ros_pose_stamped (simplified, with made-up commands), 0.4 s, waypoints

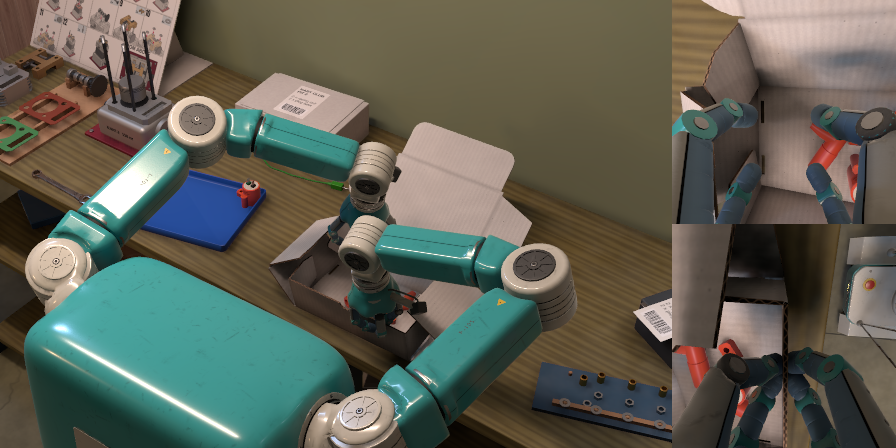R 394 -77 68, 18 -1 -98, -69 71 -13, 3, tips 0 -7 122, 9 0 123, 0 9 122, -7 0 123. L 527 47 108, 20 25 -95, 70 -71 -4, 56, tips 0 35 123, 34 0 123, 0 -35 123, -34 0 123. Base. Camera -624 -695 1296, 63 43 -64, 56 -83 -1
right_pose: {position: {x: 0.3938, y: -0.0771, z: 0.0675}, orientation: {x: -0.376, y: 0.922, z: -0.037, w: 0.084}}
right_gripper: {position: 0.0027}
right_thumb: {thumb_x: 0.0000, thumb_y: -0.0073, thumb_z: 0.1223}
right_index: {index_x: 0.0086, index_y: 0.0000, index_z: 0.1230}
right_middle: {middle_x: 0.0000, middle_y: 0.0087, middle_z: 0.1220}
right_ring: {ring_x: -0.0073, ring_y: 0.0000, ring_z: 0.1227}
left_pose: {position: {x: 0.5270, y: 0.0467, z: 0.1084}, orientation: {x: -0.915, y: -0.370, z: -0.141, w: 0.077}}
left_gripper: {position: 0.0556}
left_thumb: {thumb_x: 0.0000, thumb_y: 0.0345, thumb_z: 0.1228}
left_index: {index_x: 0.0341, index_y: 0.0000, index_z: 0.1233}
left_middle: {middle_x: 0.0000, middle_y: -0.0345, middle_z: 0.1233}
left_ring: {ring_x: -0.0343, ring_y: 0.0000, ring_z: 0.1230}
base: {forward: 0.0000, left: 0.0000, turn_left: 0.000}

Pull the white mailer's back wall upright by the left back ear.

right_pose: {position: {x: 0.4055, y: -0.0771, z: 0.0667}, orientation: {x: -0.378, y: 0.925, z: -0.018, w: 0.042}}
right_gripper: {position: 0.0000}
right_thumb: {thumb_x: 0.0000, thumb_y: 0.0078, thumb_z: 0.1127}
right_index: {index_x: -0.0147, index_y: 0.0000, index_z: 0.1075}
right_middle: {middle_x: 0.0000, middle_y: -0.0103, middle_z: 0.1090}
right_ring: {ring_x: 0.0142, ring_y: 0.0000, ring_z: 0.1073}
left_pose: {position: {x: 0.5273, y: 0.0467, z: 0.1083}, orientation: {x: -0.915, y: -0.370, z: -0.140, w: 0.077}}
left_gripper: {position: 0.0548}
left_thumb: {thumb_x: 0.0000, thumb_y: 0.0346, thumb_z: 0.1228}
left_index: {index_x: 0.0335, index_y: 0.0000, index_z: 0.1228}
left_middle: {middle_x: 0.0000, middle_y: -0.0344, middle_z: 0.1225}
left_ring: {ring_x: -0.0346, ring_y: 0.0000, ring_z: 0.1231}
base: {forward: 0.0000, left: 0.0000, turn_left: -0.001}
